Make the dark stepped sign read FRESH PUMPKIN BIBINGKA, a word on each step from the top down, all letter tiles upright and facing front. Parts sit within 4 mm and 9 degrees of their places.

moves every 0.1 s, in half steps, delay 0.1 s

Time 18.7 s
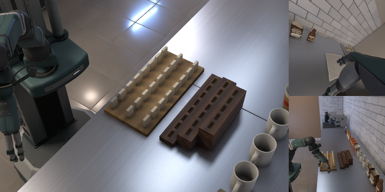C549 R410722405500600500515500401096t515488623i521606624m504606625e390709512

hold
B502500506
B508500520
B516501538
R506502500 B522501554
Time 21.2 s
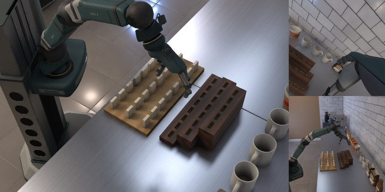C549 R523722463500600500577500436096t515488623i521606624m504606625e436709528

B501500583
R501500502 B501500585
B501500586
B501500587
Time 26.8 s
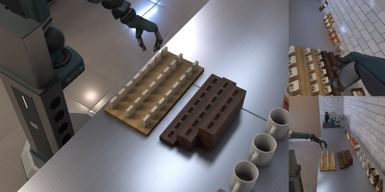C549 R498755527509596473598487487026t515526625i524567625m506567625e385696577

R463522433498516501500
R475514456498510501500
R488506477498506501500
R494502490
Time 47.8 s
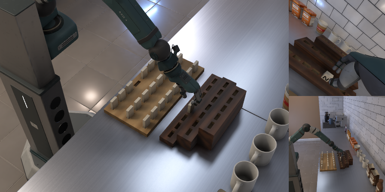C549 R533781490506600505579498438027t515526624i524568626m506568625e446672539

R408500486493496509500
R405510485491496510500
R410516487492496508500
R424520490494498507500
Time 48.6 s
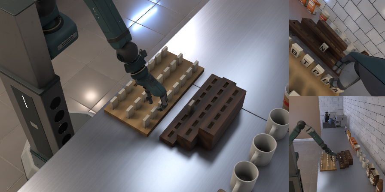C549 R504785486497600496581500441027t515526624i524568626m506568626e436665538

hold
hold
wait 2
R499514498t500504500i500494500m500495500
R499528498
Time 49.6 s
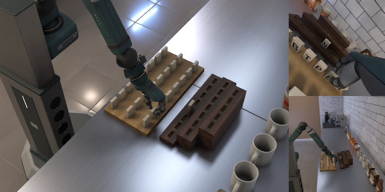C549 R503792485497600496581500441014t515531625i524559626m506560626e439668535

R500500500t500507499i499493499m500494499
Rt500503499i499497499m500499499
Rt501509497i499496498m500497498
Rt501515495i498494497m499495497
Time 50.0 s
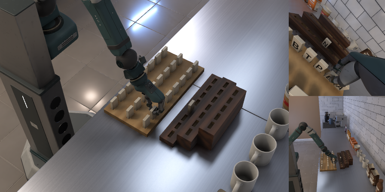C549 R503792485497600496581500441009t515532625i524555626m507556626e439668535

Rt502519494i498491497m499493497
Rt502517495
R500498500
R500490500i498490496m500492496
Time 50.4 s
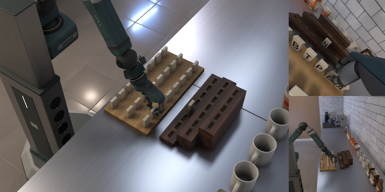C549 R503792485497600496581500441007t515534624i524556626m506557625e439668535

R500478500
R504458498
R508442494
R518436486
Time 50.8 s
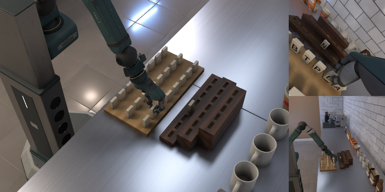C549 R504786485497600496581500441007t515534625i525555626m507556625e436665538

R526444479
R524462479
R518480486
R510492494
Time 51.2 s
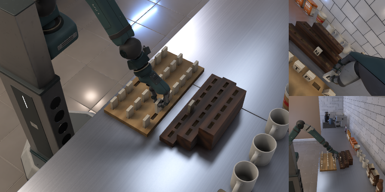C549 R508776481497600496581500441007t515534625i525555626m507556625e435663539

hold
R500500500
hold
B501500500
B507500500
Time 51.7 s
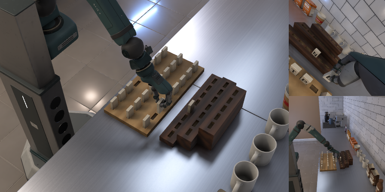C549 R509775480497600496581500441007t515534625i525555626m507556625e435664539

B519500500
B532500500
B544500500
B554500500
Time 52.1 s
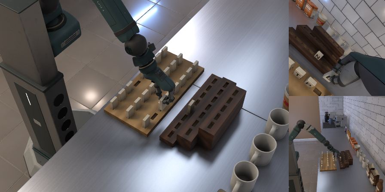C549 R515775488497600496581500441007t515534625i525555626m507556625e442664549

B561500500
B564500499
B563500499
B560500500
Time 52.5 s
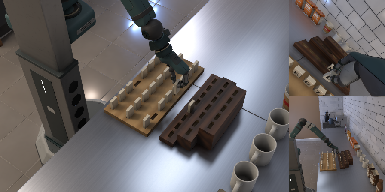C549 R528775506497600496581500441007t515534625i525555626m507556625e454664565

B554500500
B544500500
B532500500
B519500500
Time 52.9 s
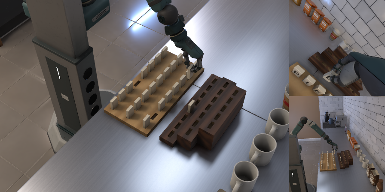C549 R541775525497600496581500441007t515534625i525555626m507556625e467664583

Rt503517494i497492497
hold
hold
hold
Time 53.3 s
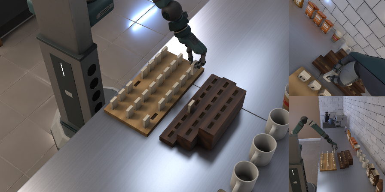C549 R544775528497600496581500441007t515534625i524556626m507556625e470664587

hold
hold
hold
R513500499502500499500
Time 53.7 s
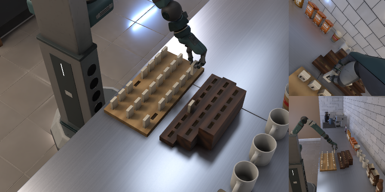C549 R544775528497600496581500441007t515534624i523556626m507556625e470664587

R529504497504502498500
R553512493507504497500
R574522491509506496500
R582532490510506498500
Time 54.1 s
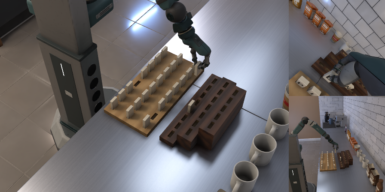C549 R550776528498600499580501439007t515534624i523556626m507556625e473667585

R577538492508504499500
R552536496506502498500
R525528498501502497500
R509518501
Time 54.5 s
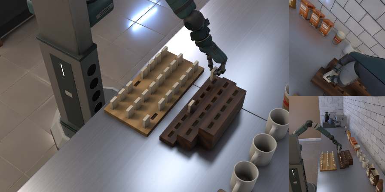C549 R565784526498600505578505437007t515534624i523556626m507556625e483678581

R503510501
R501506502
hold
hold
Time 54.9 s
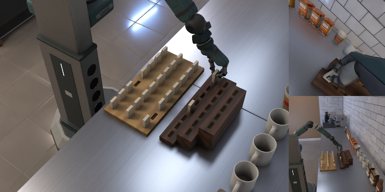C549 R566786526499600505577504437007t515534624i523556626m507556625e485680580

hold
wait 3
R499502503496494502500
R500504506492490501500
R500506506494492500500
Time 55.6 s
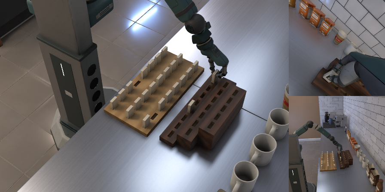C549 R566787526499600504578503438007t515534624i523556626m507556625e485680580

R501508502
R500512500
R500512500
R500508500
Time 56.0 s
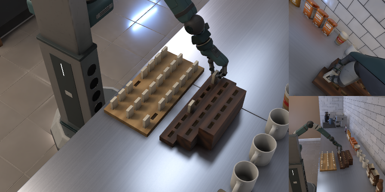C549 R566788527499600502581502441007t515534624i523556626m507556625e485680580

hold
hold
hold
hold
R500504500t501508498i500495499m499496499
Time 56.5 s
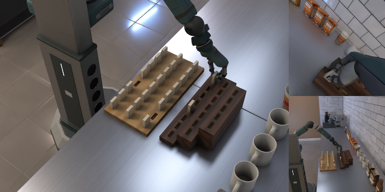C549 R566789527499600502581502441007t515534624i523556626m507556625e486681580

R500506500t501500500i500499500m500499500
R500506500t500498500i500502500m500502500
Rt500496499i500504499m500504499
Rt500491499i501512499m500511499
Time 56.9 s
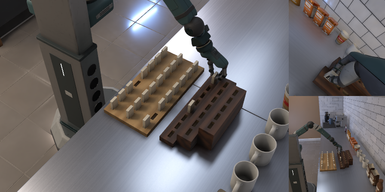C549 R566790527499600502581502441011t516532625i524557626m507558625e486681580

Ri499511500m500510500
Rt500496500i499507500
R500496500m500506502
R500486500t500502501i500499500
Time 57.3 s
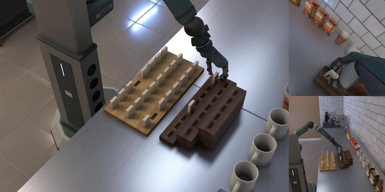C549 R566790527499600501581502441027t515525624i523568626m507565624e486681580

R498472501t500501500m499504501
R493454503m499500500
R482446508m500498500
R460456514498500501500
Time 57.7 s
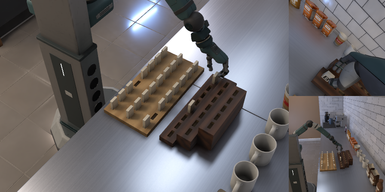C549 R564782528499600501581502441027t516526624i523567626m506569626e482676582

R438474522
R418496527496500502500
R415514529496500502500
R422528526496500502500
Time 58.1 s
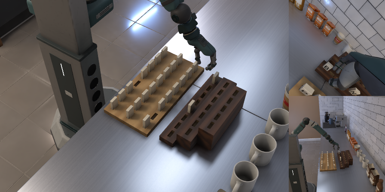C549 R551779532499600499581500441027t516526624i523567626m507567626e476668586

R443532519
R465528510
R484518502
hold
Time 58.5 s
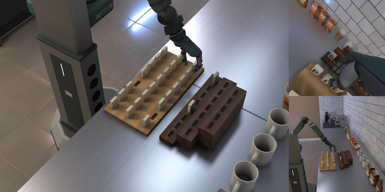C549 R540785535498600497580500441027t516526624i523567626m507567626e472665587

R500502500500500500500
hold
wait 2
R500514500t500504500i500494499m500494499
R500528500
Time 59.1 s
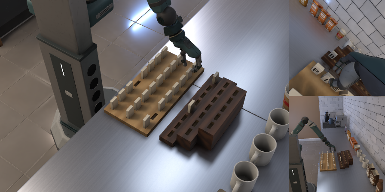C549 R540786535498600497580500441027t516526624i523567626m507567626e472665586

R500532500i500494500m500494500
R500524500t499504500i500496500m500495500
R498514501i500496500m500495500
Rt500503500i500495500m500495500
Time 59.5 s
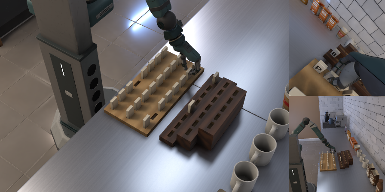C549 R540791535498600497580500441015t516530624i524560625m507560625e475668584

Rt500504500i500496500m500495500
Rt500499500i500495500m499500500
Rt500503499i500499499m500498499
Rt501509497i499497498m500496497
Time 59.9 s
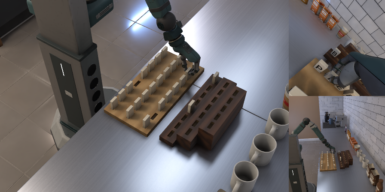C549 R540792535498600497580500441010t515532625i524556626m506556626e475668584

Rt502516496i499495498m500493497
Rt502516495i499493498m499493497
R500498500m499493497
R500488500i498492497m499492496
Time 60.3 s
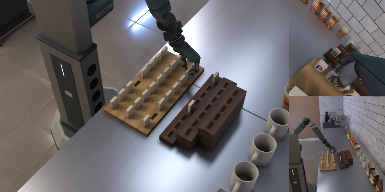C549 R540792535498600497580500441008t515534624i524556625m507556625e475669584

R504476498
R513464490
R527460476
R549468456
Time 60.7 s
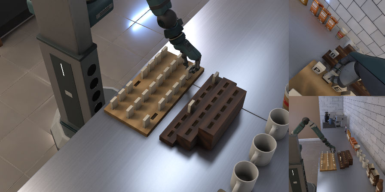C549 R542786534498600497580500441007t515534624i524556625m506556625e473667585

R566480440
R569496437
R561506444
R541512463498498501500
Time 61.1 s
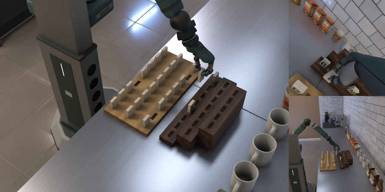C549 R554783524497600498580501440007t515534624i524556625m506556625e478672581

R521514483
R507514495499500498500
R501510497
hold
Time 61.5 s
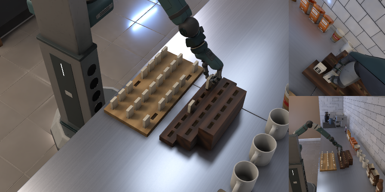C549 R560786519497600497581500441007t515534624i524556625m506556625e482679578

R500502500
hold
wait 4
R502502499501498502500
R504504498
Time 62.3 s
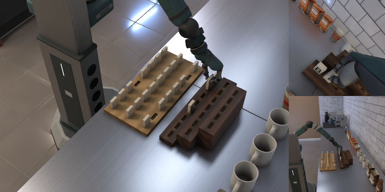C549 R560787518498600497581500441007t515534624i524556625m506556625e482679578

R504506500501498502500
R503508501
R500510500
R499510498
